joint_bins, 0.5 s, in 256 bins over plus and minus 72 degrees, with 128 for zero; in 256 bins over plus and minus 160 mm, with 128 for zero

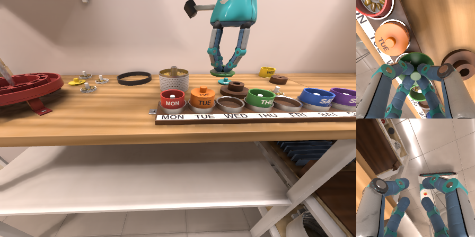R joints 47 129 -74 110 116 -62 -141, 241 -619 103, 1 1 -100, -65 76 0, 30, tips 0 -22 123, 22 0 123, 0 21 123, -22 0 123. L joints 88 22 -65 74 -94 96 111, 493 21 107, -1 0 -100, 74 67 -1, 9, tips 0 13 122, 13 0 122, 0 -10 123, -10 0 123. Torso joints 423. Base. Head 18 34. Camera 161 27 173, 79 25 -56, 31 -95 0

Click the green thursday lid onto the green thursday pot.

128 128 128 128 128 128 128 60 128 128 128 128 128 128 128 128 128 128 128 128 132 115 127 112 126 126 160 0 128 127 128 128 128 128 129 128 128 128 128 128 128 128 128 128 128 128
